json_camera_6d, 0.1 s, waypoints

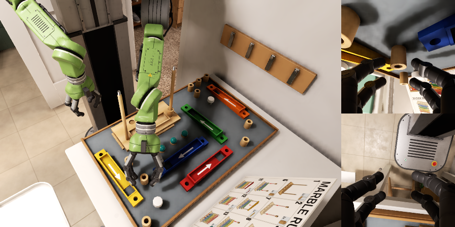R -330 -28 825, -13 59 80, 67 -54 51, 44, tips 18 -30 147, 18 30 147, -18 30 147, -18 -30 147. L -84 203 656, -6 98 17, 100 6 3, 40, tips 18 28 147, 18 -28 147, -18 -28 147, -18 28 146. Base. Camera 1446, 6 -65 -76
{"right": {"position": [-0.330, -0.028, 0.825], "rotation": [-0.731, -0.599, 0.328, 0.671, -0.540, 0.508], "gripper": 0.044, "thumb": [0.018, -0.030, 0.147], "index": [0.018, 0.030, 0.147], "middle": [-0.018, 0.030, 0.147], "ring": [-0.018, -0.030, 0.147]}, "left": {"position": [-0.084, 0.203, 0.656], "rotation": [-0.019, -0.167, 0.986, 0.998, 0.056, 0.029], "gripper": 0.040, "thumb": [0.018, 0.028, 0.147], "index": [0.018, -0.028, 0.147], "middle": [-0.018, -0.028, 0.147], "ring": [-0.018, 0.028, 0.146]}, "base": [0.000, 0.000, 0.000]}

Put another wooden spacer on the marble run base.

{"right": {"position": [-0.330, -0.028, 0.825], "rotation": [-0.730, -0.600, 0.327, 0.670, -0.535, 0.515], "gripper": 0.044, "thumb": [0.018, -0.030, 0.147], "index": [0.018, 0.030, 0.147], "middle": [-0.018, 0.030, 0.147], "ring": [-0.018, -0.030, 0.147]}, "left": {"position": [-0.084, 0.203, 0.656], "rotation": [-0.025, -0.166, 0.986, 0.998, 0.052, 0.034], "gripper": 0.028, "thumb": [0.018, 0.020, 0.147], "index": [0.018, -0.020, 0.147], "middle": [-0.018, -0.019, 0.147], "ring": [-0.018, 0.020, 0.146]}, "base": [0.000, 0.000, 0.000]}
